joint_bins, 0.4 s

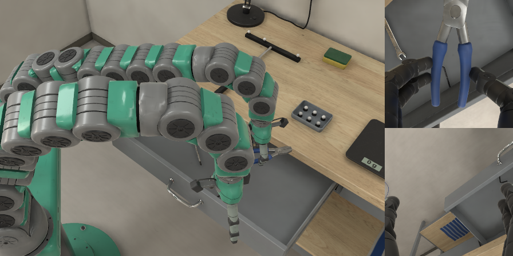R joints 1 8 11 16 -19 30 -102, 585 -367 365, 0 0 -100, -4 100 0, 126, tips 0 -75 146, 12 74 147, -12 74 147. L joints -20 24 -3 1 2 33 116, 767 -113 215, 6 -3 -100, -1 -100 3, 45, tips 0 34 145, 12 -27 146, -12 -29 146. Camera 395 -847 1236, 14 64 -75, 98 -20 2

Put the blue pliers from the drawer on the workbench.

128 128 128 128 128 128 128 255 128 128 128 128 128 128 128 128 128 151 126 122 128 133 130 85 62 128 128 128 128 128 128 128 128 128
